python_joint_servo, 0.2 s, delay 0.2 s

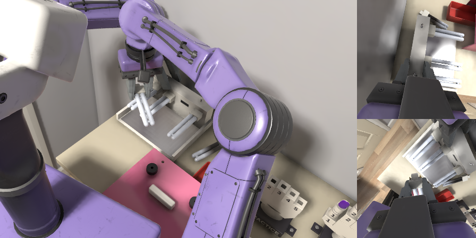R joints 139 1 62 80 -7 -96 45, 443 65 166, 0 2 -100, 71 -70 -1, 31. L joints 118 18 50 63 7 -83 -58, 597 46 91, -12 -57 -81, -98 22 0, 38. Torso joints 579. Base. Camera -64 -229 749, 62 22 -75, 45 -89 11
right.servo_j([2.430, 0.014, 1.083, 1.397, -0.115, -1.669, 0.781])
right.gripper.move(0.031)
left.servo_j([2.056, 0.318, 0.878, 1.095, 0.130, -1.443, -1.010])
left.gripper.move(0.038)
torso.move(0.579)
base.move(0.000, 0.000, 0.000)

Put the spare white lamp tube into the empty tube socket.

right.servo_j([2.476, -0.018, 0.792, 1.251, 0.054, -1.671, 1.327])
right.gripper.move(0.015)
left.servo_j([2.048, 0.311, 0.873, 1.092, 0.123, -1.437, -1.012])
left.gripper.move(0.025)
